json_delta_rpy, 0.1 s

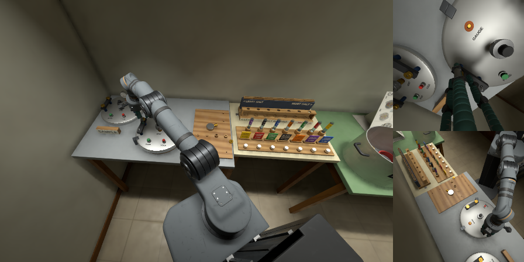R 778 120 112, 17 3 -98, -70 -70 -14, 42. Base. Head -28 51. Camera 7 133 834, 55 -30 -78, -47 -88 0

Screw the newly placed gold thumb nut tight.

{"arm": {"position": {"x": -0.3, "y": -0.3, "z": 0.5}, "rotation": {"roll": -2.1, "pitch": -0.1, "yaw": 12.3}}}
